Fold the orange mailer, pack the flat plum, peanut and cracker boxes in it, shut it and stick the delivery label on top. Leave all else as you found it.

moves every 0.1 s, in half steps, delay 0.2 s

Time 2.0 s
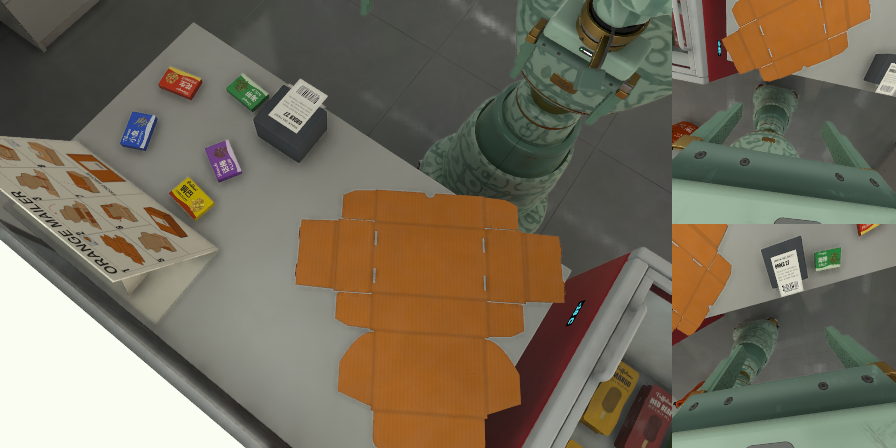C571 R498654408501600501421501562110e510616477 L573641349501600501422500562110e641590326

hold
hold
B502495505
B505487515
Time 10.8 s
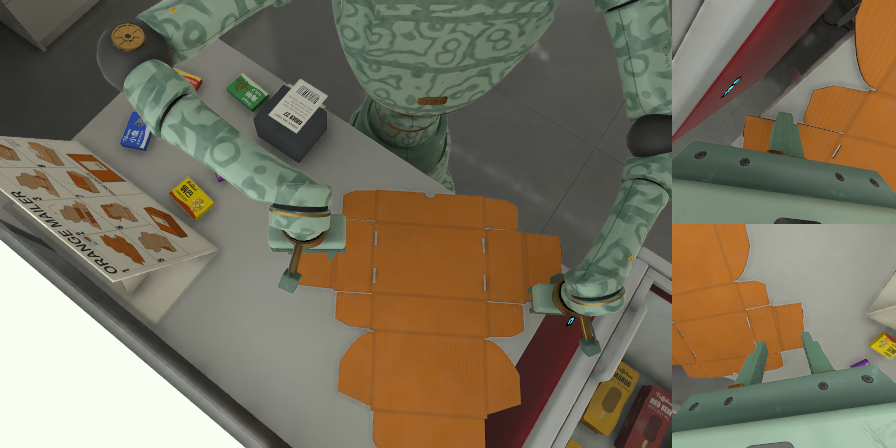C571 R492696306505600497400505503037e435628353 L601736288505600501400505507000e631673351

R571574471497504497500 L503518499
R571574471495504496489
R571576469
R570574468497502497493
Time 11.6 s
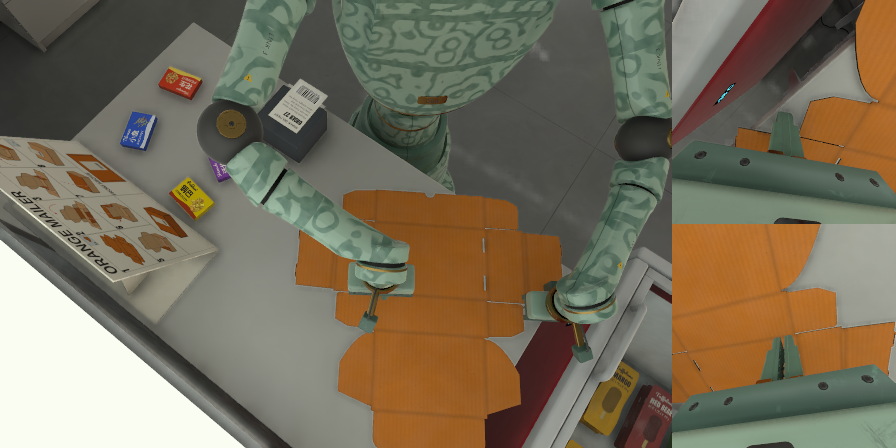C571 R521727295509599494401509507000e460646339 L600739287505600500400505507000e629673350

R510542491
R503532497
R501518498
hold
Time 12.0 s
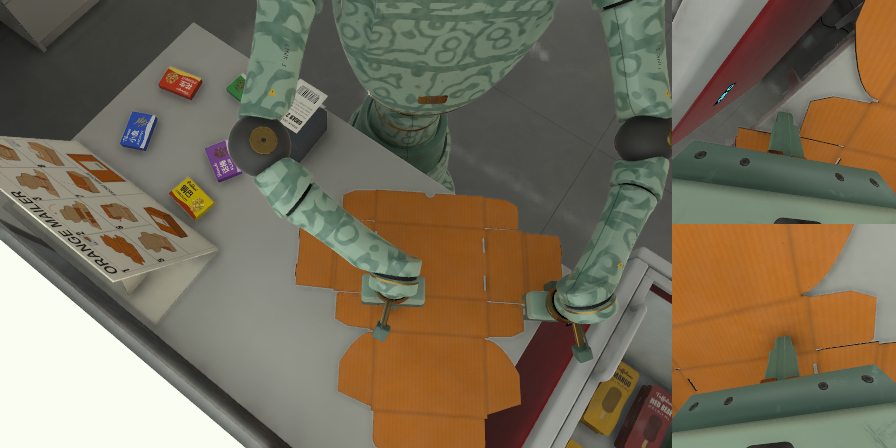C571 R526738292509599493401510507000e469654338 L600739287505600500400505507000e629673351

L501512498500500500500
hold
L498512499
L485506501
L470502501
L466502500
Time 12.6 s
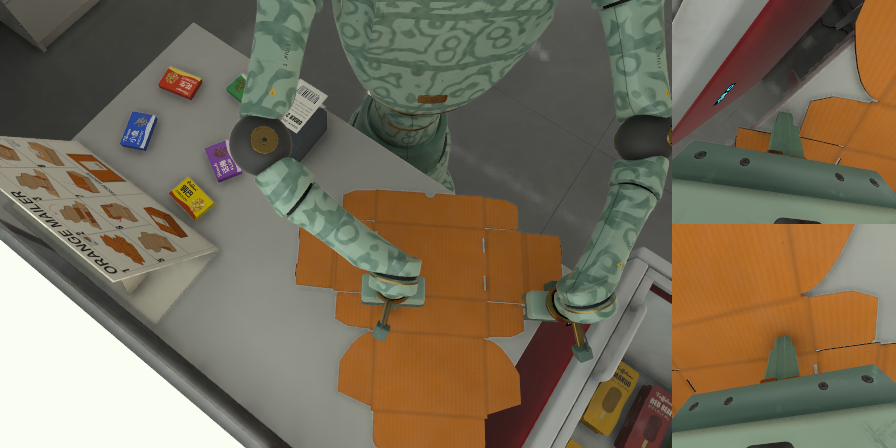C571 R526738292509599493401510507000e469654338 L600739287505600500400505507000e628673350

L479500499
hold
L492494499499500504500
R501514498499500497500 L489484500497500507500
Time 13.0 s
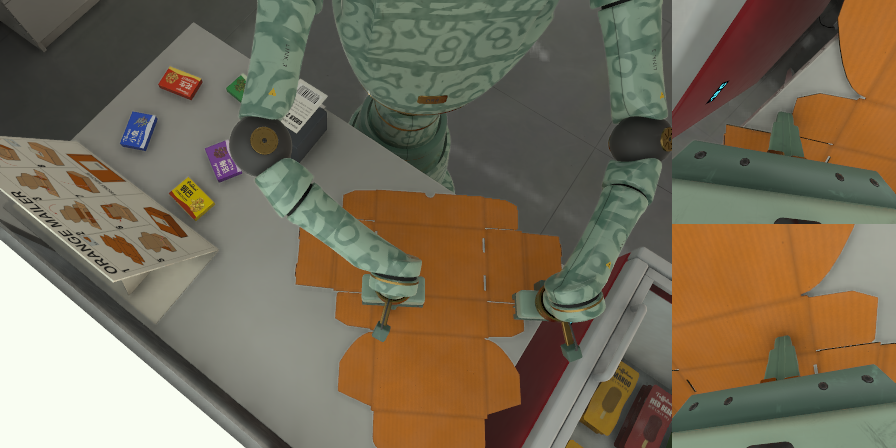C571 R526738292509599493401509507000e469654338 L596739287506600500400506507000e626674350

L487472500496500511500
L478464500495500519500
L470456500494500528500
L459458502496500528500
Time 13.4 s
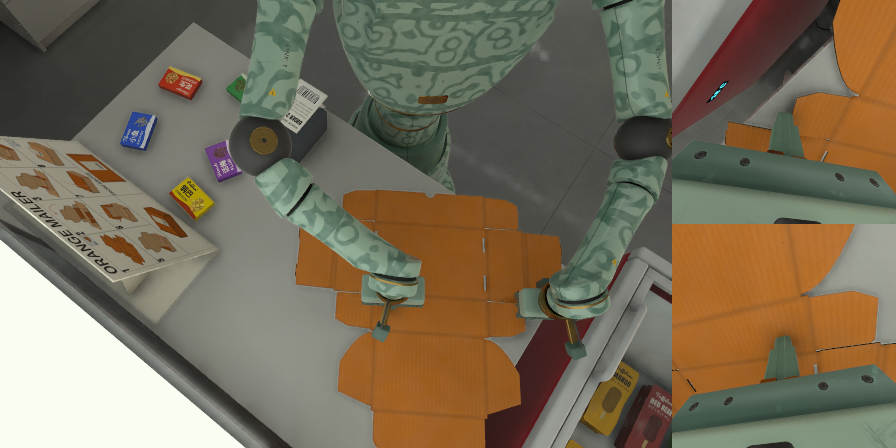C571 R526738292510599493401510507000e469654338 L595734287501600497400501507000e631673351

L447466504497500525500
L435480503499502519500
L435494503
L439504503
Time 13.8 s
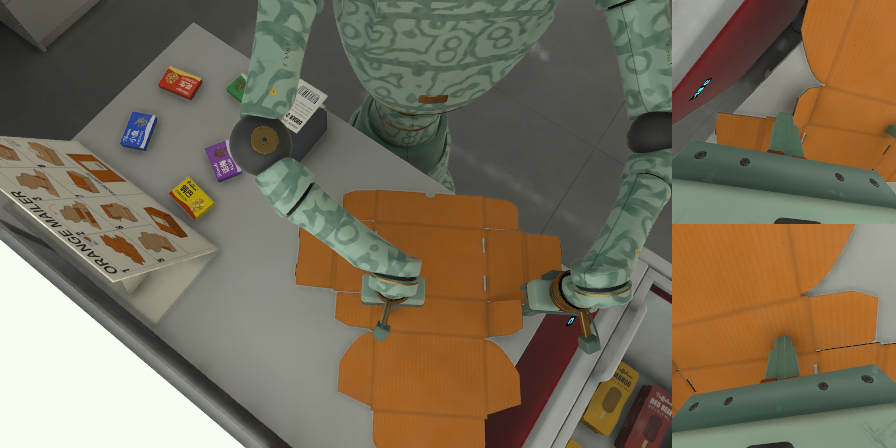C571 R526738292510599493401510507000e469654338 L588726288485599494401485507000e634673352

L439516503500500496500
L445528503499498491500
L454538502499500491500
L467544503500500494500
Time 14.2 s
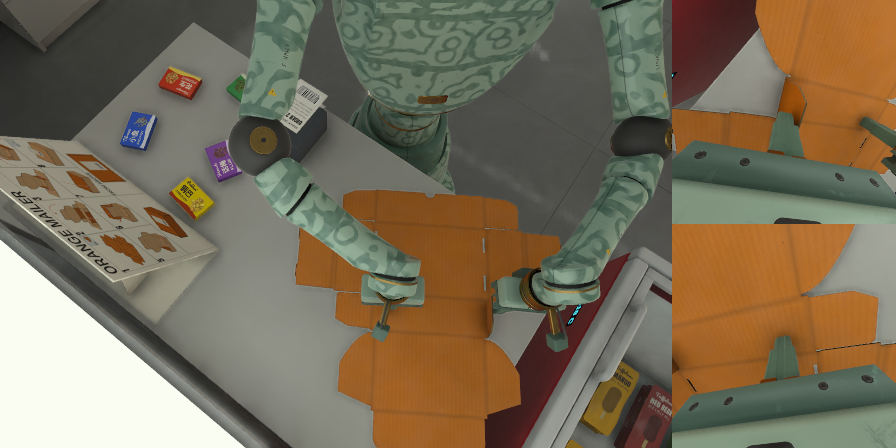C571 R526738292510599493401510507000e469654338 L573728289484599494401485508000e623674349

R498510499 L480542501500500496500
R494492500 L492532499
R483474500499500502500 L498522499
R446474501502500507500
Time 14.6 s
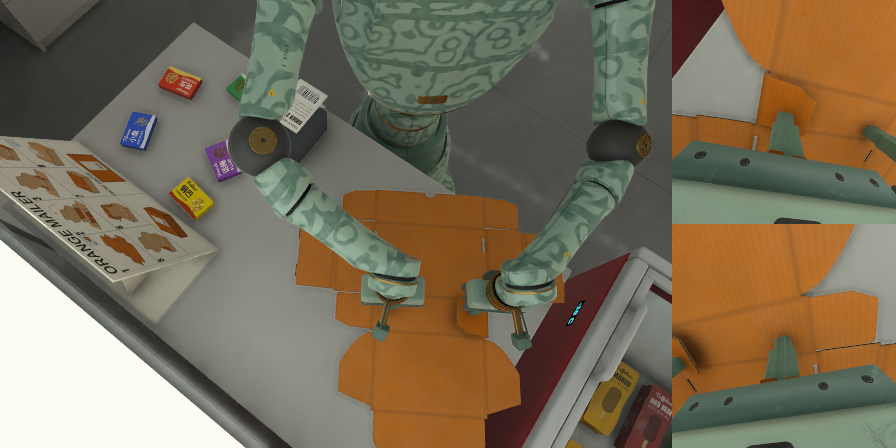C571 R526738292510599493401511507000e469654338 L567736289489599494401489507000e617676349

R409488502507500511500
R393496500508500514500
R393498500508500514500 L500512500
R405508503508500514500
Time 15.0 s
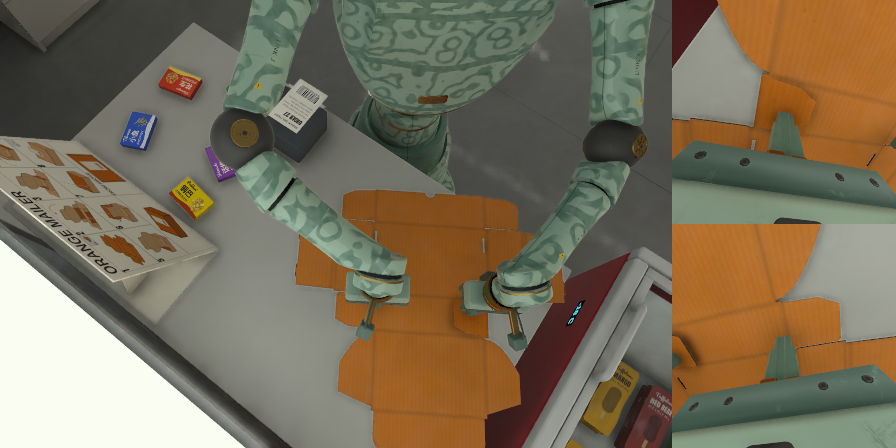C571 R515733293505600495400506507000e461651339 L566737289489599494401489507000e616676349

R422520503507500511500e478498509
R453530499
R484532498501500503500
R498522499
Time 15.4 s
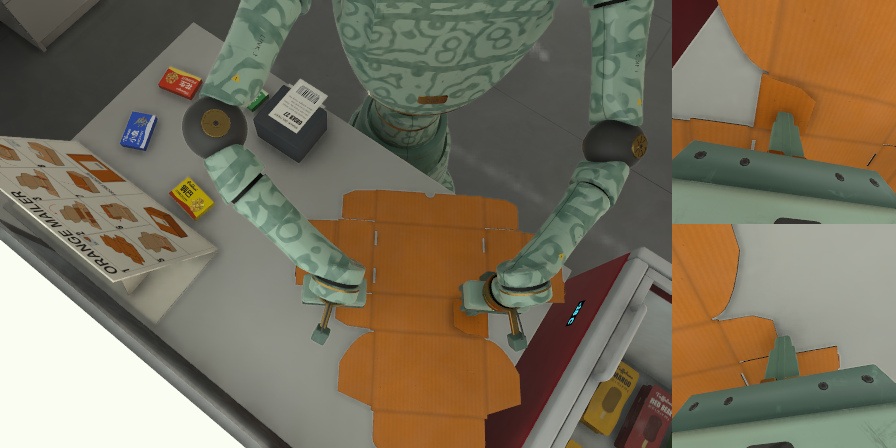C571 R494735294496600500400496507000e453649342 L566737289489599494401489507000e616676349

hold
hold
R513506505
R526504510
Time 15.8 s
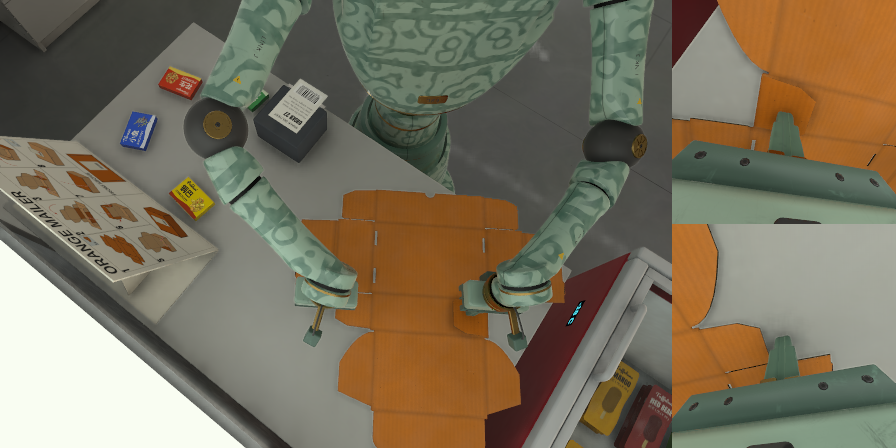C571 R492738293495600500400495507000e453651343 L566737289489599494401489507000e616676349

R529504509
R520502503
R513500500
R506496500
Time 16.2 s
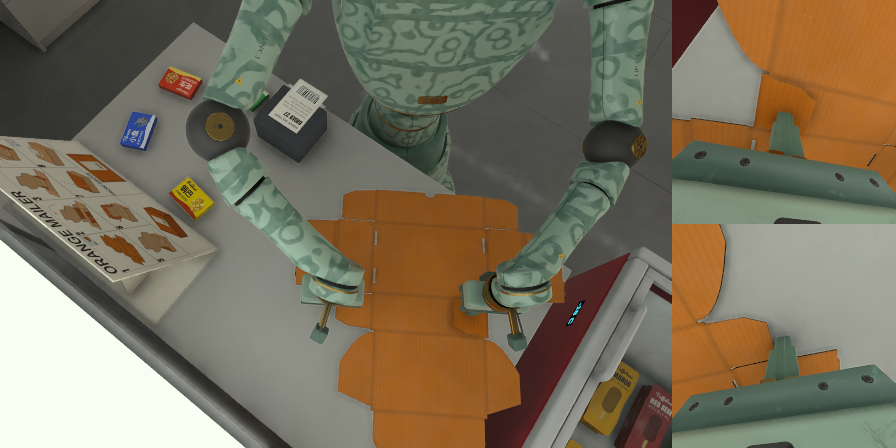C571 R495738295494600500400494507000e454651342 L566737289489599494401489507000e616676349

R507486498498500495500
R509474499495500490500
R518462498492500482500
R529456498489500477500
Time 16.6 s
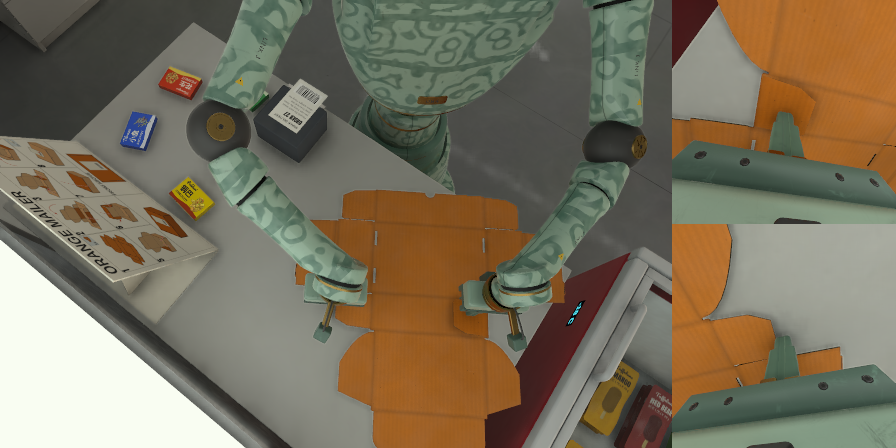C571 R496737295495600500400495507000e454650342 L566737289489599494401489507000e616676349

R540456496490500475500
R551464496495500474500
R563478496498500482500
R569494494499500491500
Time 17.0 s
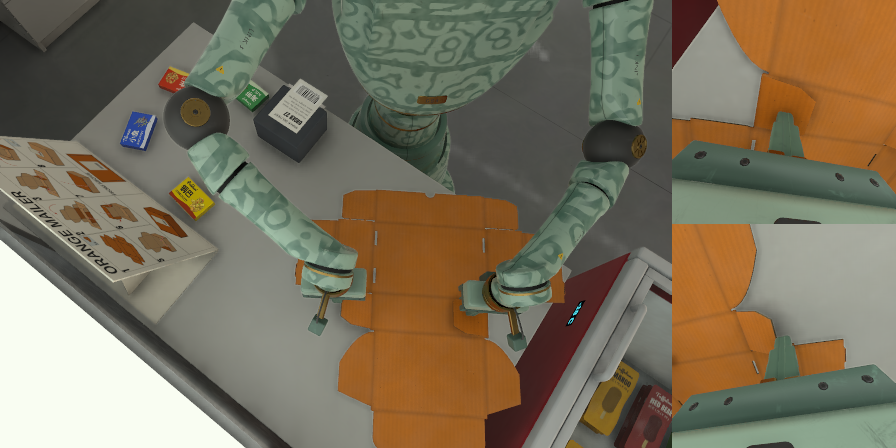C571 R500728295509599493401510507000e447647345 L566737289489599494401490507000e616676349

R564504494501500498500
R562516495500500504500
R555528495501500509500
R547538494501500509500
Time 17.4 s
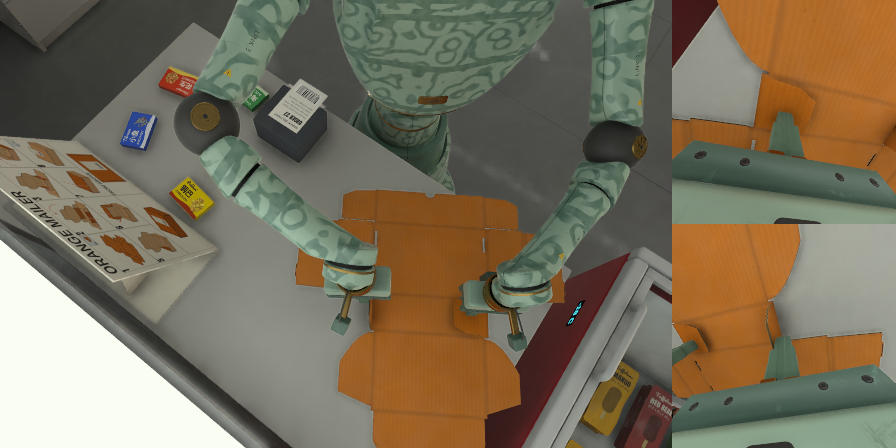C571 R515726294516598492402517507000e456648341 L566737289489599494401489507000e616676349

R534542496500500506500
R520542497500500504500
R509532499
R503522499 L500508500
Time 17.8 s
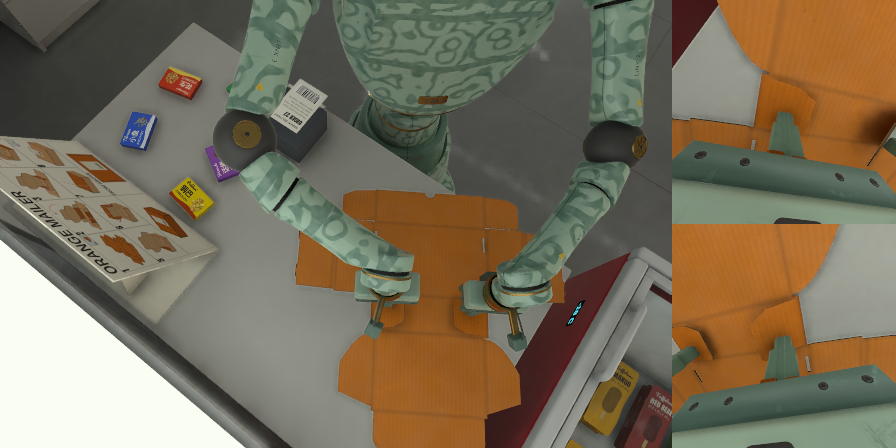C571 R524733293511599492401511507000e465652338 L566737289489599494401489507000e616676349

L506490500499500497500
R498514499 L513468499500500496500
Re503500499 L530454494
L544456495501500496500
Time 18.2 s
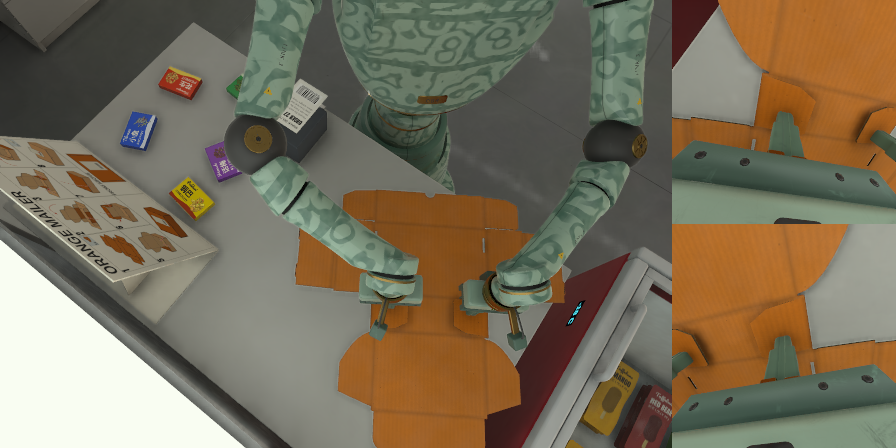C571 R525736293510599493401511507000e468654338 L567736289490599494401490508000e617676349

L558470494500500494500
R498510499 L560486495
R494492500499500504500 L547496511501500496500
R485470501 L531498531
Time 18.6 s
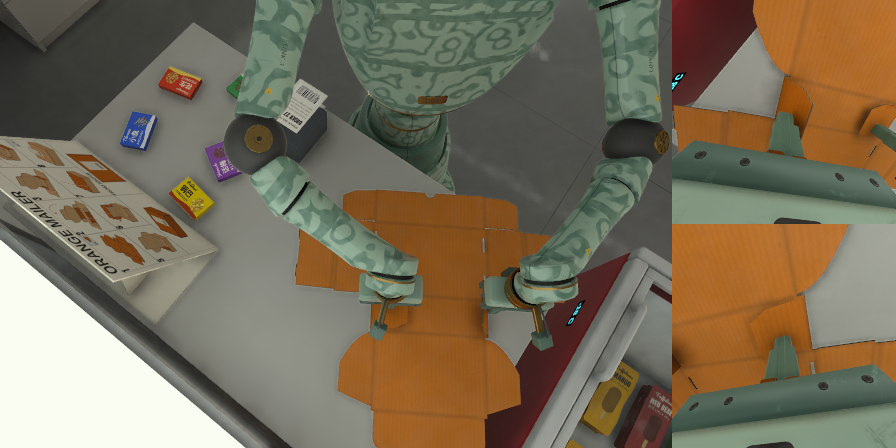C571 R525736293510599493401511507000e468653338 L576727289493600493400494508000e624673349

R470454501499500504500 L530496556501500496500
R456454505500500504500 L538494574504500495500
R444468507500500504500 L544496581505500493500
R441484508500500504500 L546498582505498493500
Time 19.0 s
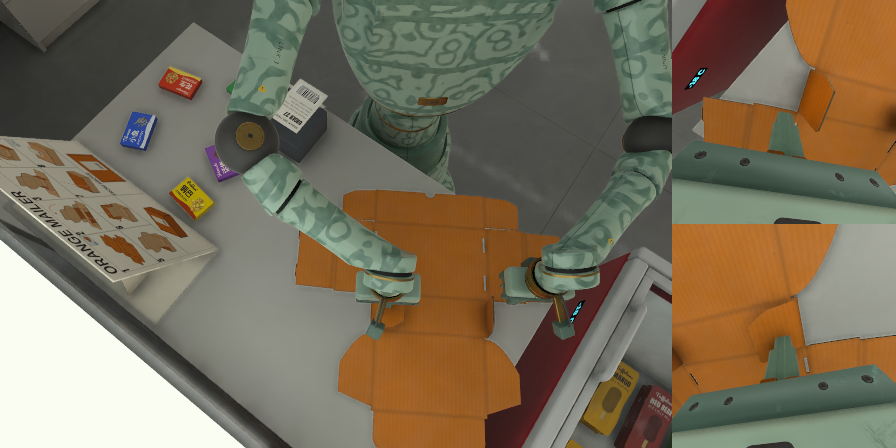C571 R522731293508599493401508507000e464649338 L584726295496600494400496507000e634674353

R467494526504500501500 L544498583504500495500
R497498548505500498500 L544496583504500495500
R515498574507498494500 L546496582507500494500e554492544
R523500592509498493500 L543500578507500494500
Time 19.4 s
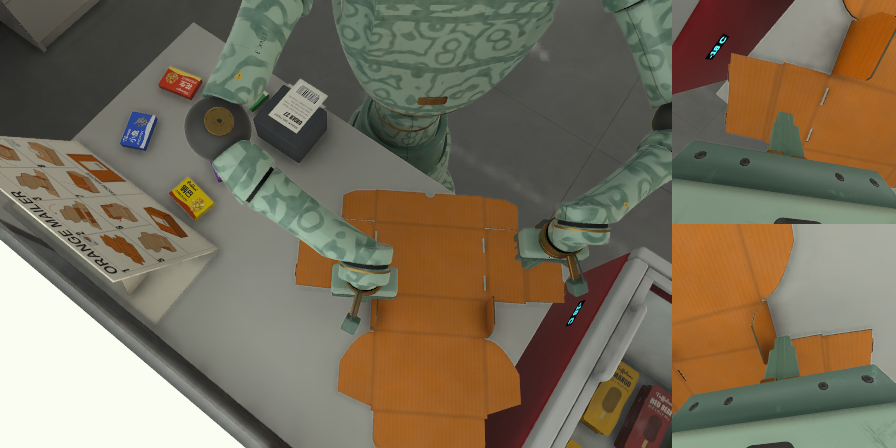C571 R511727296506600494400506507000e455645341 L594725313500600496400500507000e649673361

R529502599508500495500 L535510573504500495500
R538504598 L525524565503500497500
R541506595 L510536547
R542508593 L499544532
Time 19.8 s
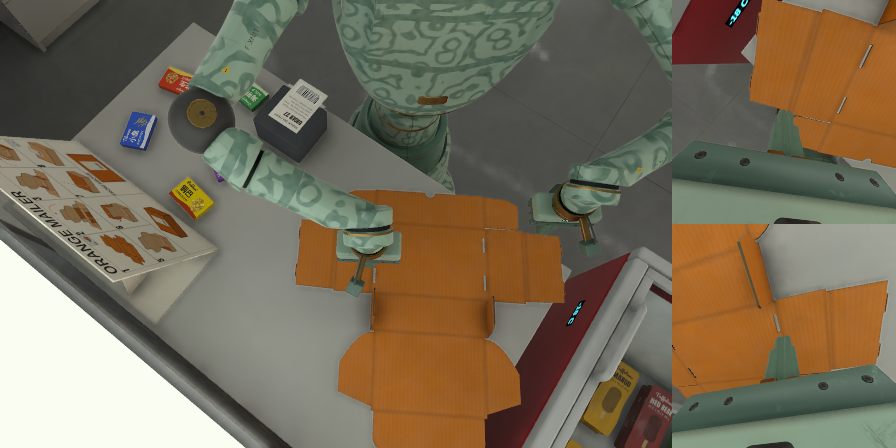C571 R517726317510599499401510507000e449645343 L604726332504600499400504507000e662672374

R540510592 L494542521501500498500
R537514589 L494534515
R528532568e526524493 L496518509
R514550542e520534499 L499506504
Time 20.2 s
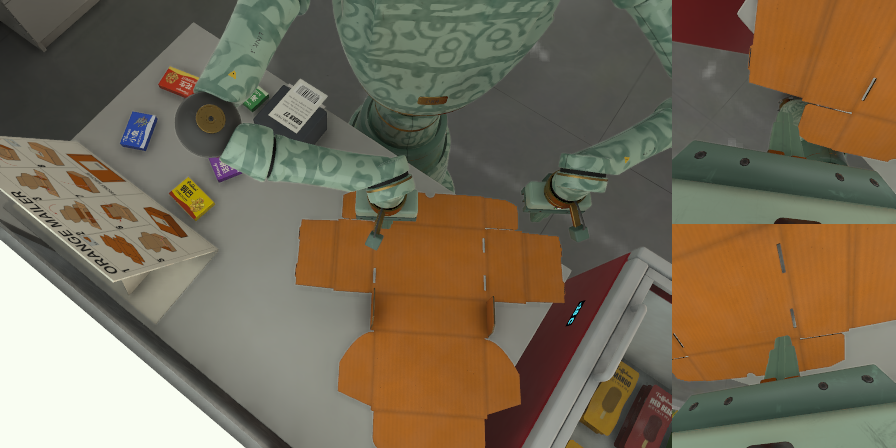C571 R525728335510600499401510507000e452646342 L604734338505600500400505507000e662675377

R506548519
R502534505
R500518500
R498514499
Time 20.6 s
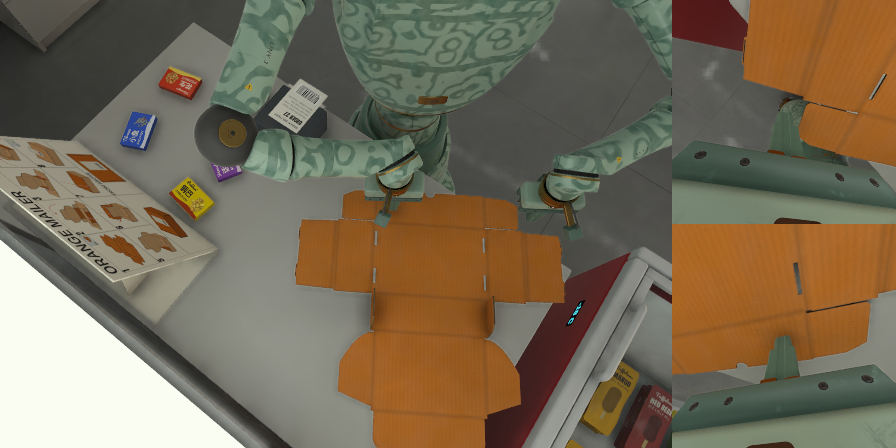C571 R529737345510600499401510507000e457653342 L603737339505600500400505508000e661676378

L501500498
hold
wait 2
L490510498
L482520497
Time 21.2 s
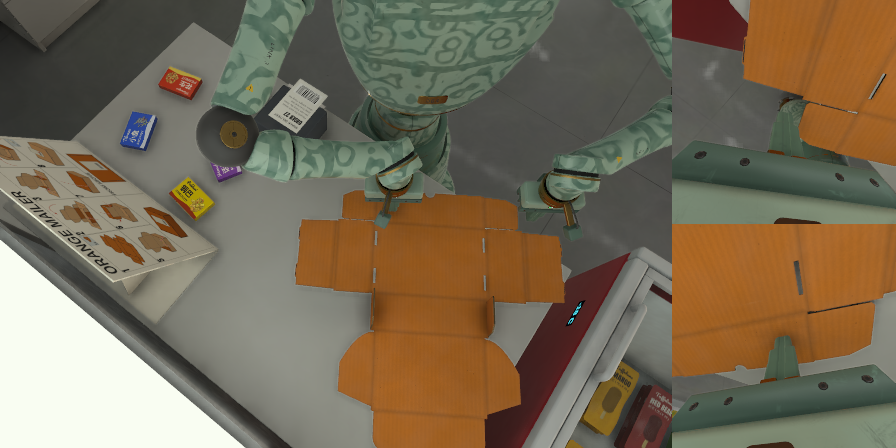C571 R529737345510599499401510507000e457654342 L603737339505600500400505507000e662676378

L482516497
L485504501
L489500500
L489498500
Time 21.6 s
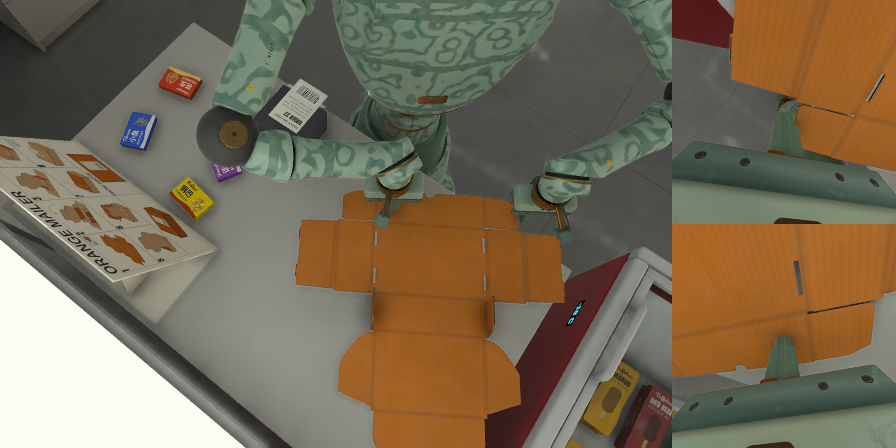C571 R529737345510599499401510507000e457654342 L600740339505600500400505507000e659679376

hold
L491494501
L489482500500500506500
L487470501502500511500
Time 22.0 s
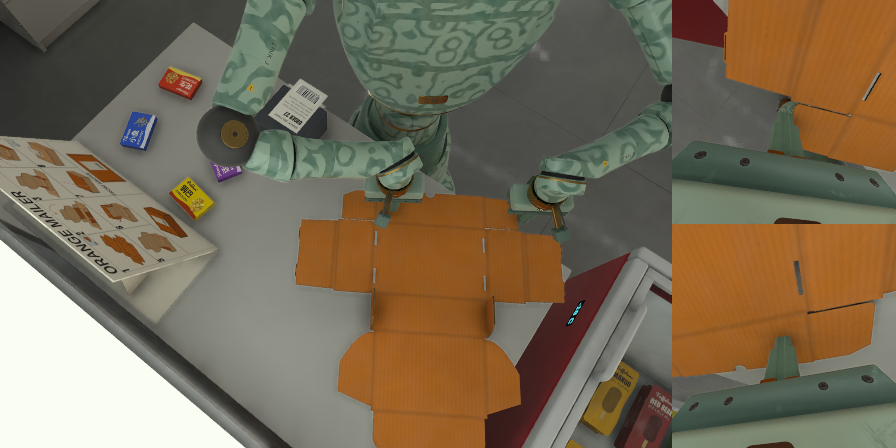C571 R529737345510600499401510507000e457653342 L600739339506600499400506507000e658679376

L480458501501500520500
L471452502501500526500
L461454502502500529500
L450464503503500525500
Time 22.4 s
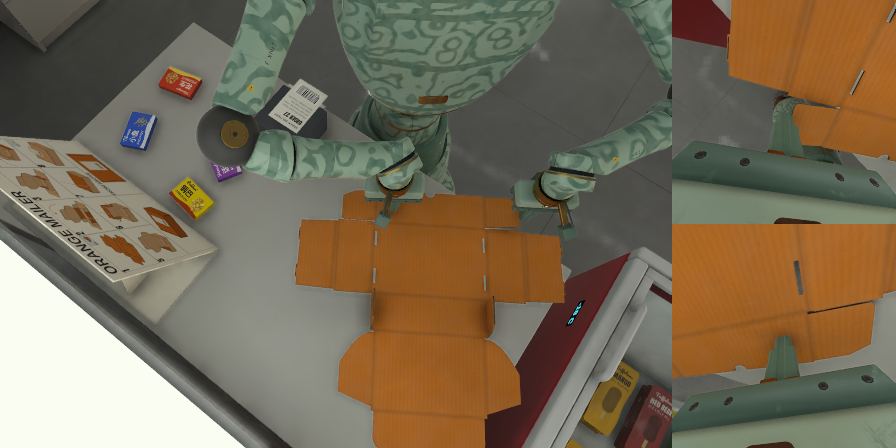C571 R529737345510600499401510507000e457653342 L598732339497600500400497507000e661675376

L440478505502500518500e481516489
L437490504e467524479
L437502504500500500500
L438514505500500496500
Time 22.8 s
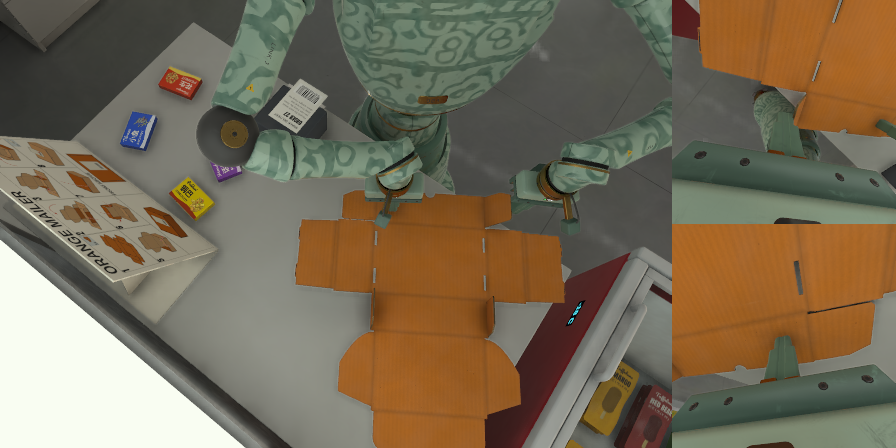C571 R529737345510600499401510507000e457654342 L587725340482598502402482507000e658677373

L443528504498500493500
L454538502499500491500
L468542501500500494500
R498510499 L478540500500500496500
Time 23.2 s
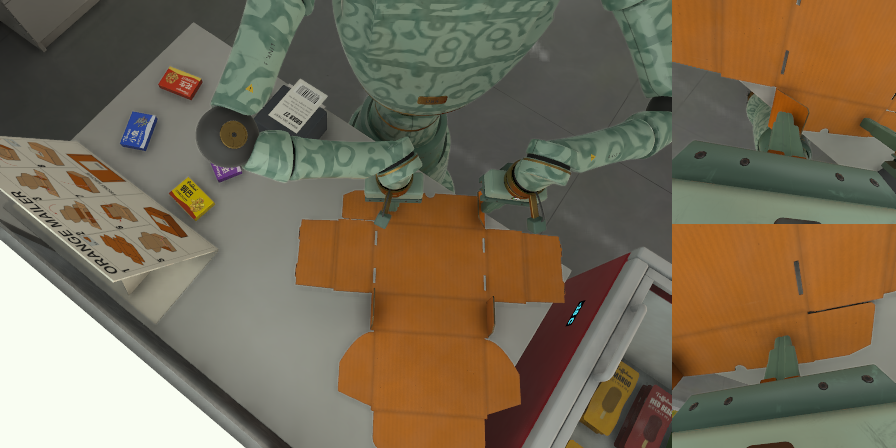C571 R529737345510599499401510507000e457654342 L574730341486599501401486507000e646683367

R494492500 L489532500
R482474502499500502500 L498520499
R447474504500500506500 L502512501
R411486505500500511500
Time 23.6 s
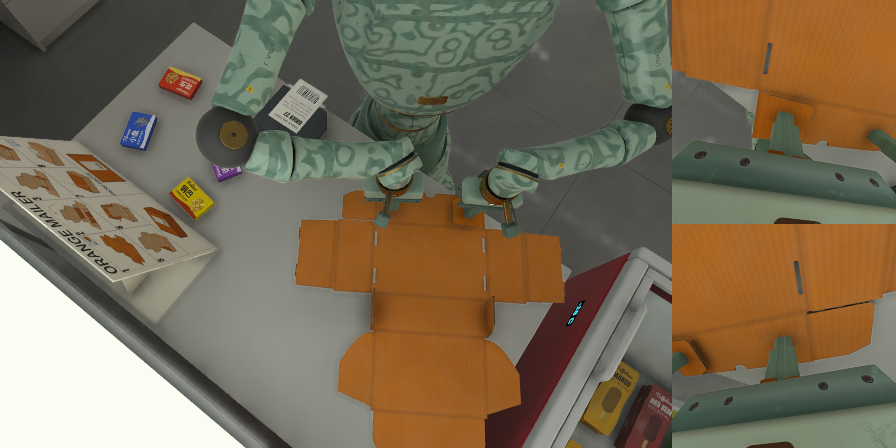C571 R528736345510600500401510507000e455652342 L570737341489599501401489507000e643686367

R393494505501500513500
R395498506503500516500 L500512500
R405508507501500513500
R423518505502500511500
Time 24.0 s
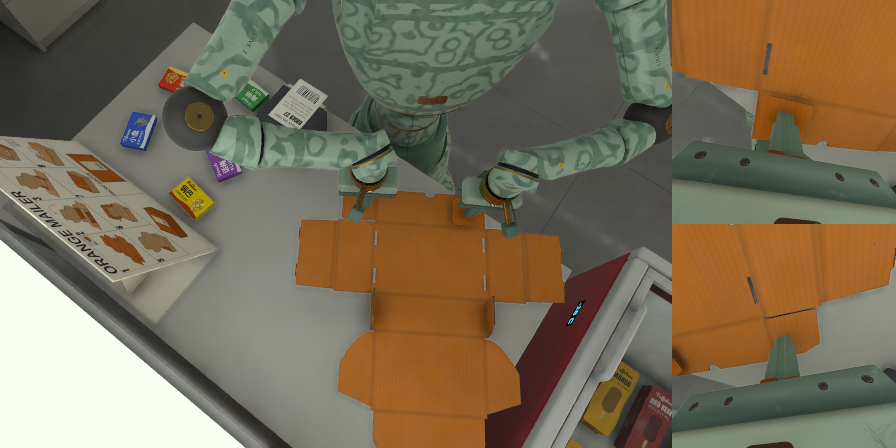C571 R509733347502600500400502507000e441646349 L570737341489599501401489508000e643686367

R454530502
R483534500
R498520499499500502500
hold
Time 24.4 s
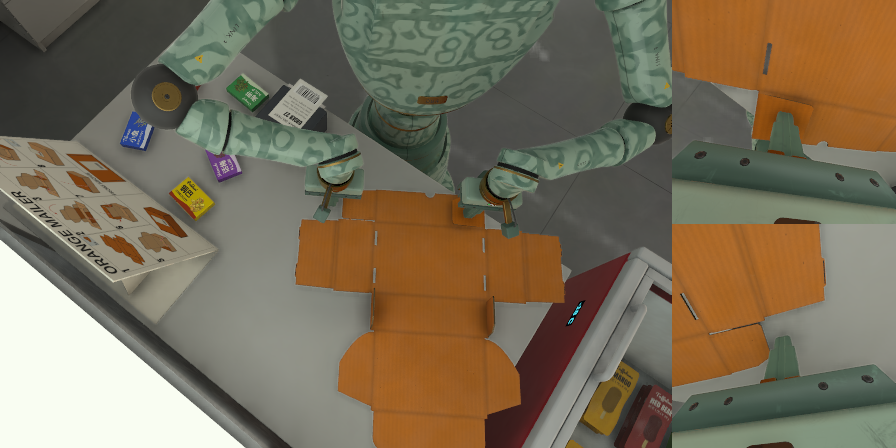C571 R495738348495600501400495507000e435648354 L570737341489599501401489508000e643686367

R501512498
hold
R503510497
R515506493
R530504488
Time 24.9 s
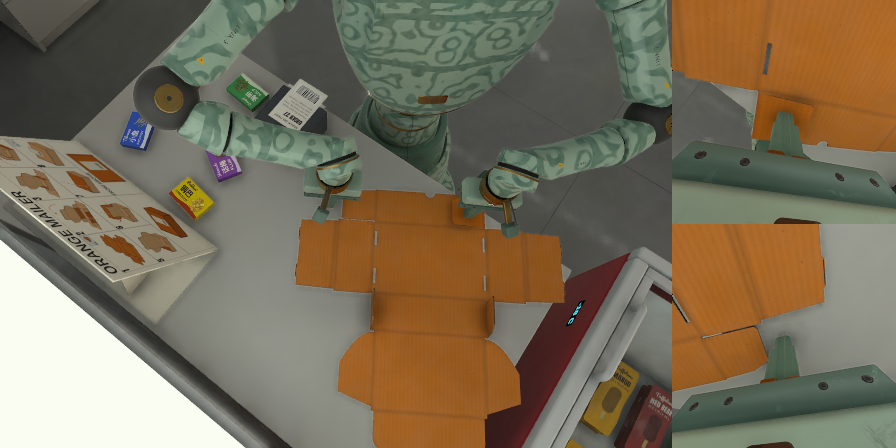C571 R495738348495600500400495507000e435648354 L570737341489599501401489508000e643686367

R533502487
R522504493
R510502497
R507496498
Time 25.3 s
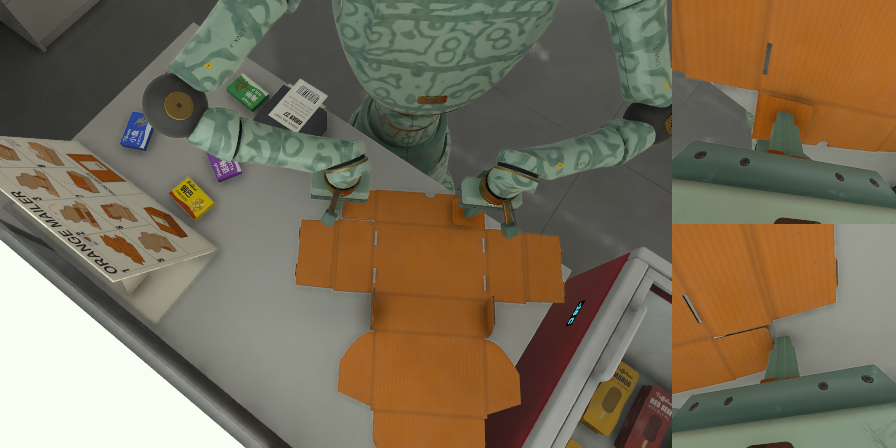C571 R499738346494600501400494507000e439648351 L570737341489599501401489508000e643686367

R509486499500500494500
R511472498500500489500
R520460499499500480500
R529454498497500473500
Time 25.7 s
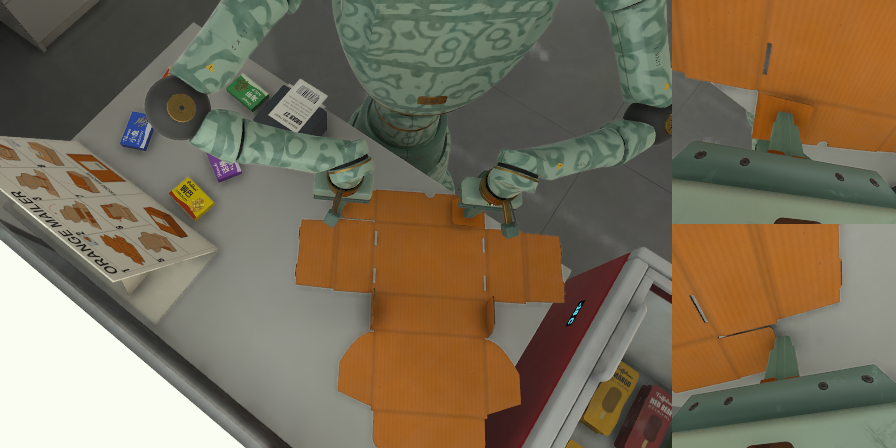C571 R500736346496600501400496507000e438647351 L570737341489599501401489508000e643686367

R542456497498500471500
R553462496499498474500e494488504
R564478494499498480500
R569494494
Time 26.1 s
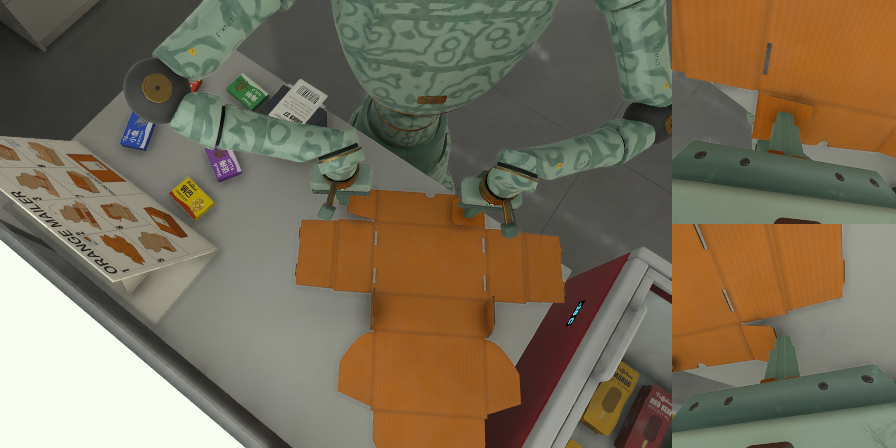C571 R505726346512599499401512507000e433643355 L570737341490599501401490508000e643685367

R563502496500500500500
R560514495500502504500
R555528495500500506500
R546536496499500508500
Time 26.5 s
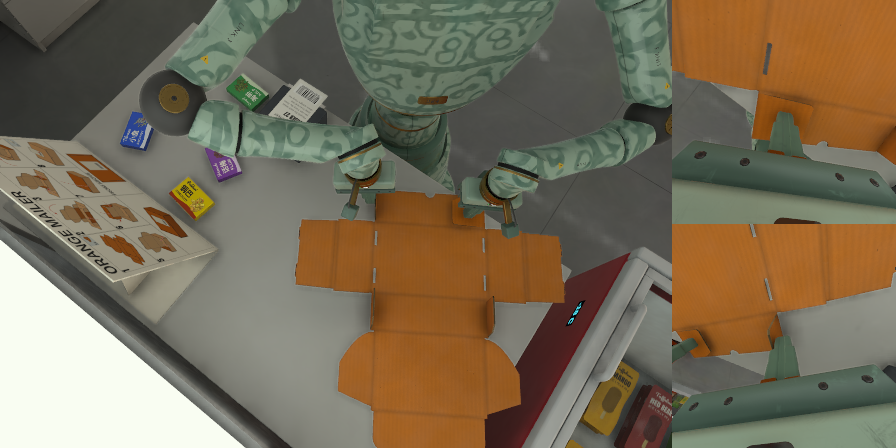C571 R519726345516599499402517507000e445645346 L570737341489599501401489508000e643686367

R531540497500500506500
R520540497500500504500
R509532499
R503522499 L502508501
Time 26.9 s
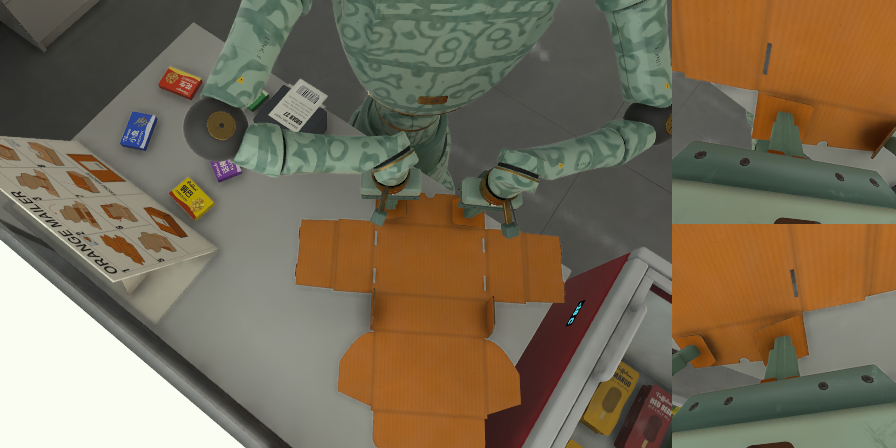C571 R528734344511599499401511507000e457651341 L570737341489599501401489508000e643686367

L506490500499500497500
L515468499500500496500
L531454497500500496500
L544456495500500496500e533470497
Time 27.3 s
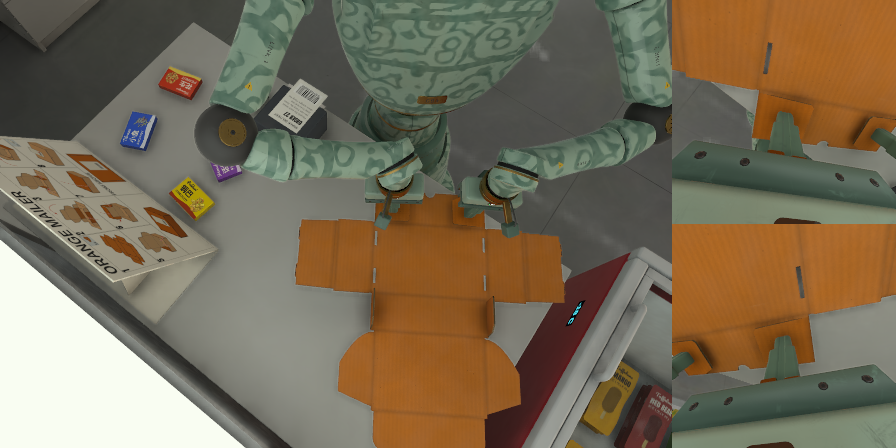C571 R529736344511599499401511507000e457652341 L570736342490599501401490508000e643685367

L555470495500500496500e539476510
R498510499 L558484494500502496500
R494490500501500503500 L538480495501512496500
R485468501500500504500 L511468500501526498510
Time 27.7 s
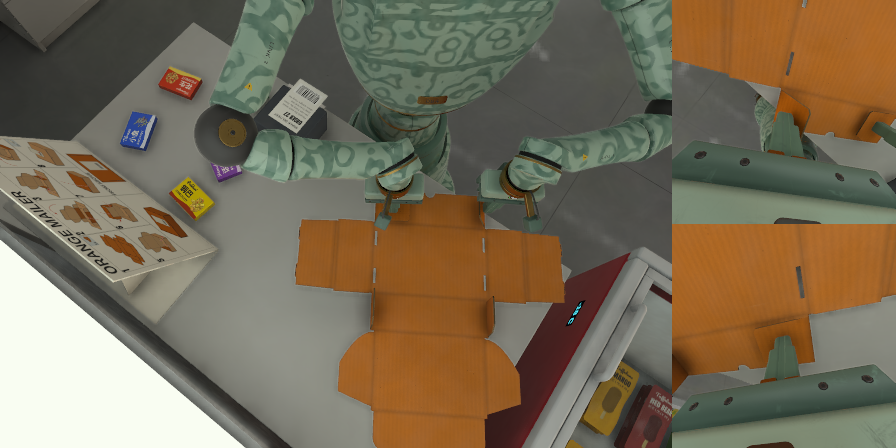C571 R529736344511599499401511507000e457652341 L581727341494600500401494508000e652678368

R470454501499500504500 L488454504499548497507
R456456505500500504500 L471448508497568497519
R443472504500500506500 L442470512497580497500e447500459
R440482505 L416498518499586497520e419524459
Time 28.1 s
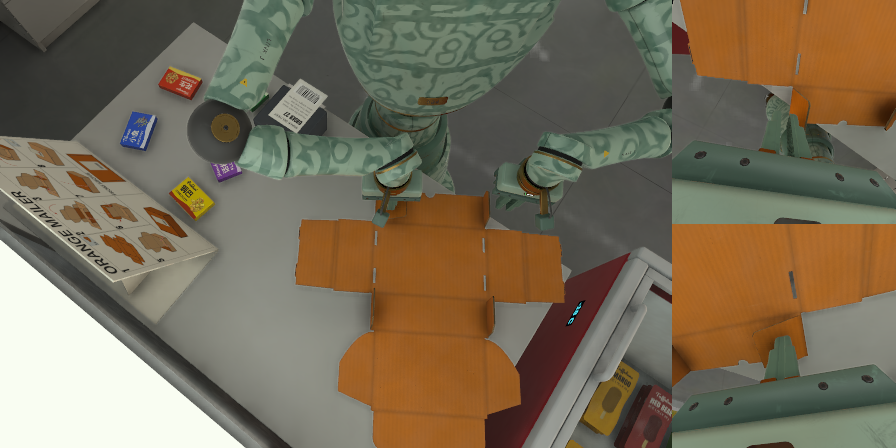C571 R524729344508600499401508507000e452645342 L582719341495600501406495535009e651672363

R461476502497500503500 L408514519499586497500e409532468
R485462501492500504518 L411524516497586497529e411536481
R507456503485500507500 L429544512496582499500e423548505
R519462507475502510535 L447562510498576499522e439560526
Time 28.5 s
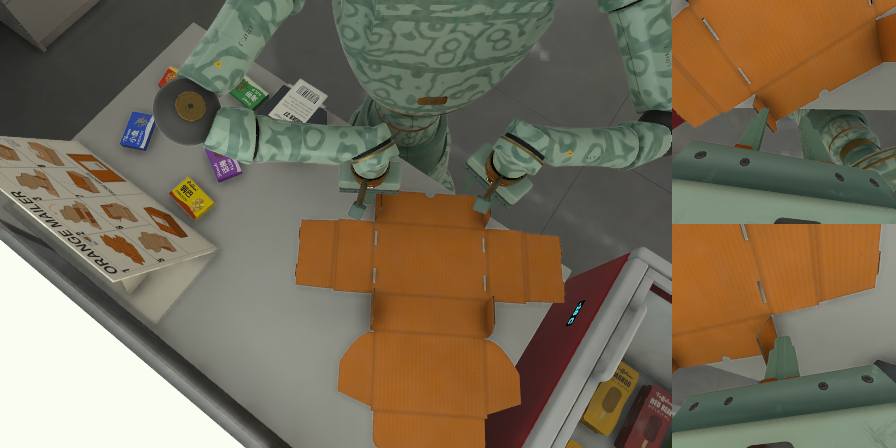C571 R514723345505600497400506507000e445640346 L565719344498600503447497585057e633679356

R524490509469502510500 L466570506498564499500
R526520510467500507496 L476570502498550499500
R519544505471500504500 L487558500497526501500
R508554501474500501500e526576499 L498542499497508501500
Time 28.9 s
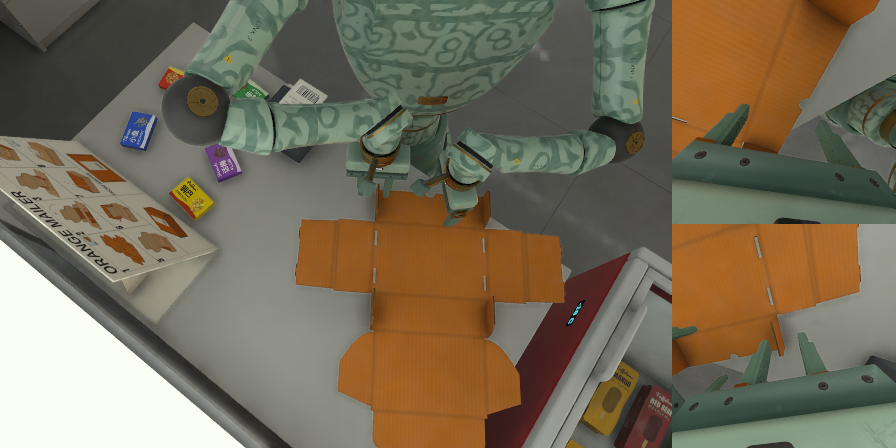C571 R518719346499597478400500507038e456639339 L554732345500600503500497600093e621690362

R503552499478500500500e503590514 L502524501
R498542499485500501500e495576519
R497524497491500501500e495542513
R499506497496500500497
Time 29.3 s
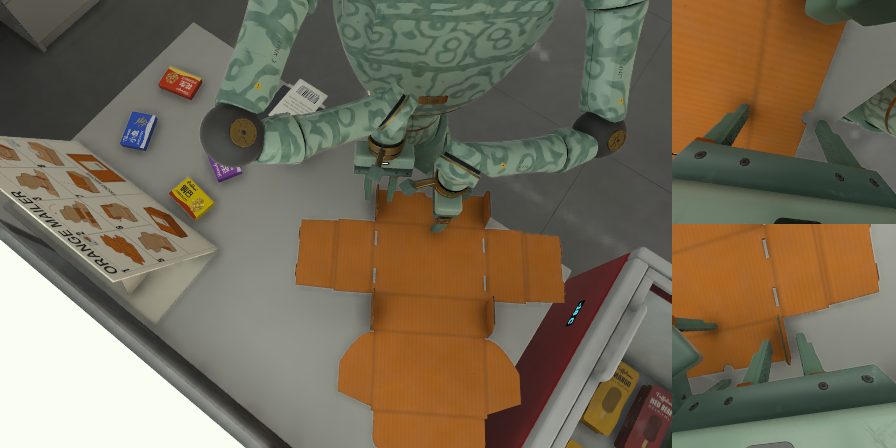C571 R520730347497592461400500507034e459655341 L553738345500600500508500600093e621693365

R500500500
hold
hold
hold
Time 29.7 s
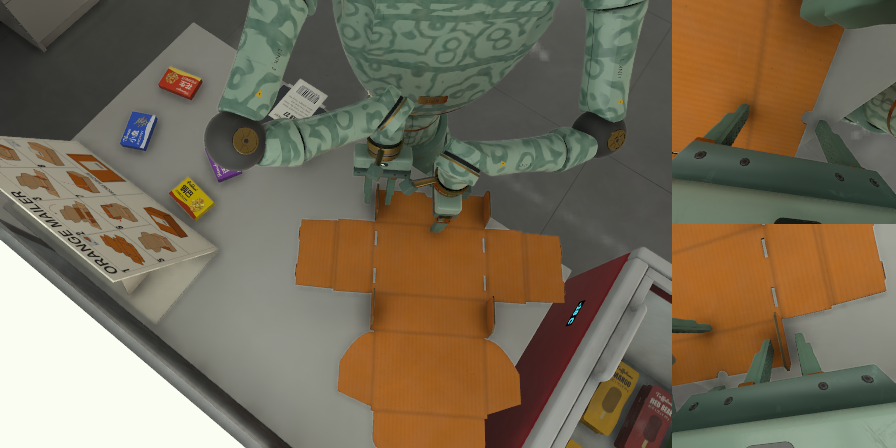C571 R520731346497590458400500507031e459657342 L553738345500600499508501600093e621693365

hold
hold
R499500497
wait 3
R503500497500500500469e499506502
R507500494504500501500e496510505
R505496493515502499500e484504509
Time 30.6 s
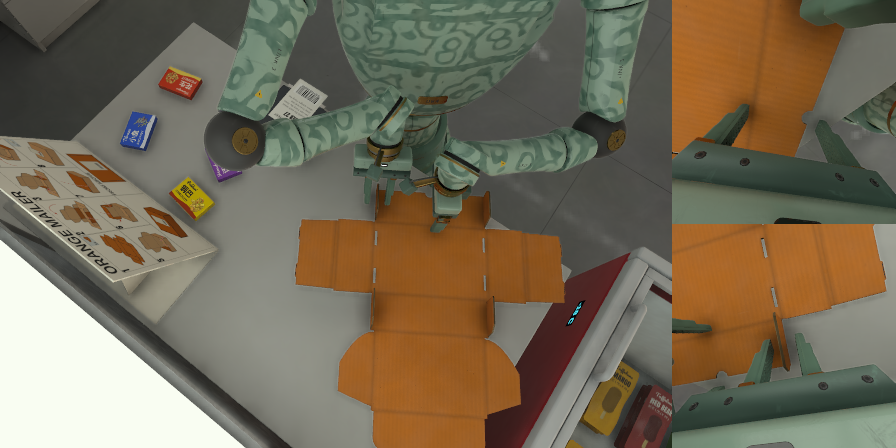C571 R520731346497590458400500507031e459657342 L553738345500600499508501600093e621693365

R502492490527502497500e472486507
R503492486540500496500
R502490484549500495500 L500510500506500500495
R501490479556502493500 L501510498
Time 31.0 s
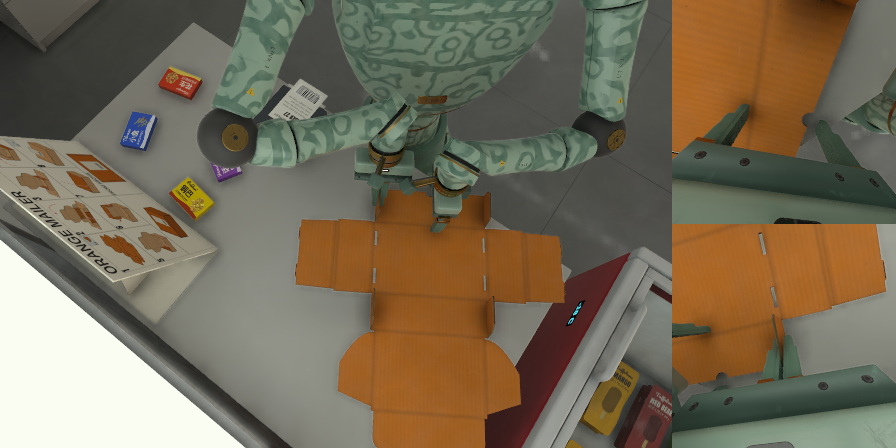C571 R520730345497596472400498507002e454654343 L553738345500600499507501600093e621693365

R500492477562502493500 L501512498506500500488
R501496475562502493500 L501512492
R501498475560504495500 L499512491506500502484
R502502477558504494500 L500512483
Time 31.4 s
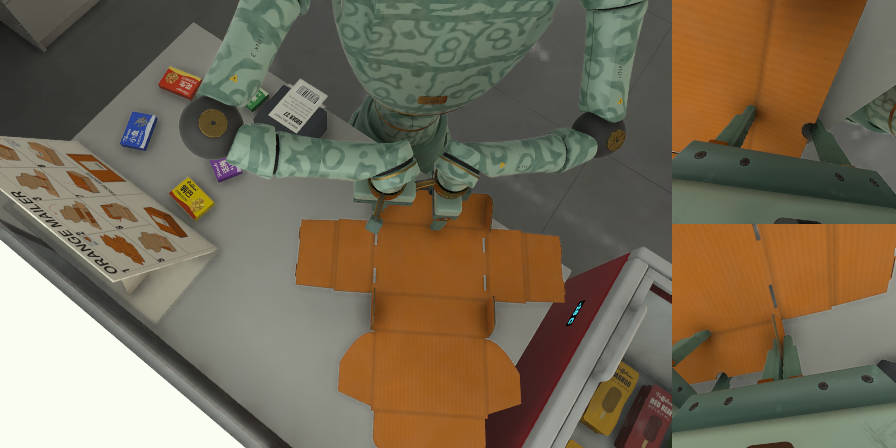C571 R520727341500598518400499506002e453650342 L553738344501600500508500600076e621693364

R503504475555504495500 L500512487506500500483
R502506477548502497500 L499512480
R501506479540502496528 L497512484504498501484
R504504489522504498500 L499514480
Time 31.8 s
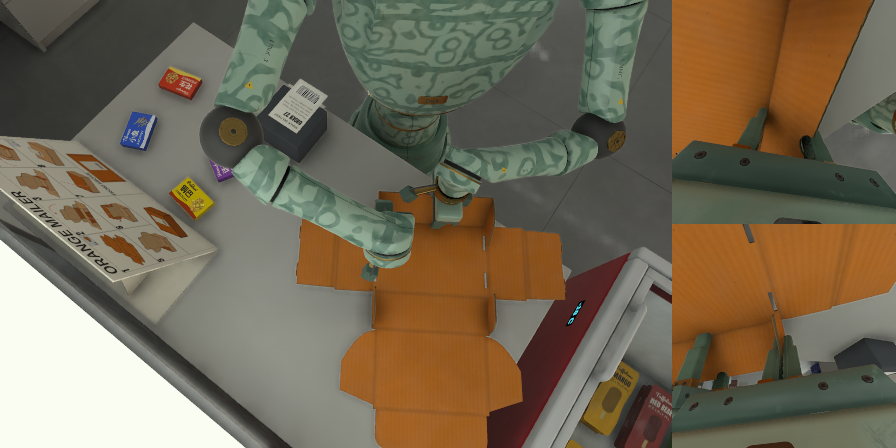C571 R519727336503580560400500506002e464654339 L553738341501600501508499600042e620692363

L499514485504500501490
L499514480504500501490
R498502493496500500500 L497514484504500501491
R498504482489500502500 L497514484502500501492e491506507
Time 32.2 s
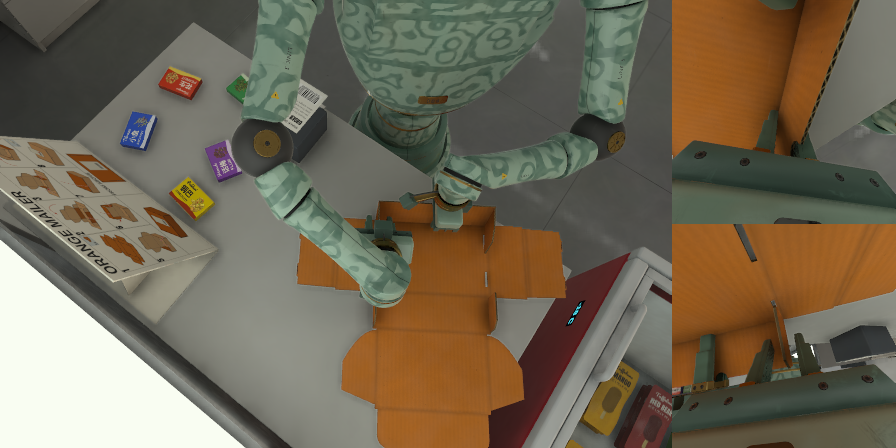C571 R520727334505570571400500507030e469656339 L552738338500600501507499600016e619691362

R497504469478500502507 L498514489502500501495
R494506448463500503500 L499514491
R493508429450500503509
R493506416443500504500
